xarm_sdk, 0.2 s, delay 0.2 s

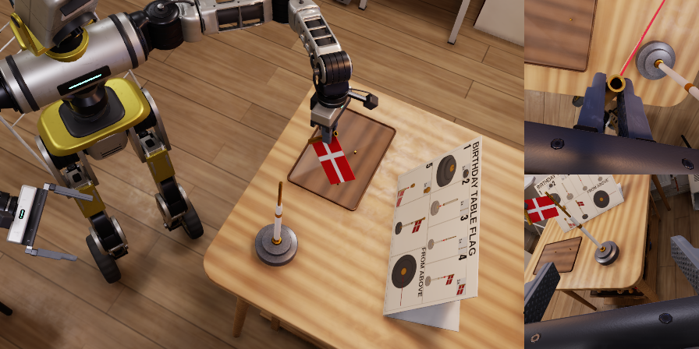R 400 -146 408, 52 75 -40, 70 -65 -30, 110. L 439 437 339, 14 -2 -99, 48 -87 9, 13. Camera 982 -79 1434, -42 26 -87, 51 86 1
right.set_servo_cartesian([400.2, -146.4, 407.5, -143.2, -60.0, 14.4])
right.set_gripper_position(850)
left.set_servo_cartesian([439.2, 436.7, 339.0, 175.0, -6.2, 29.3])
left.set_gripper_position(100)

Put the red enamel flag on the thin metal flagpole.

right.set_servo_cartesian([400.1, -146.5, 407.7, -143.1, -60.0, 14.2])
left.set_servo_cartesian([481.9, 375.2, 411.9, 166.0, -21.9, -5.8])
left.set_gripper_position(0)
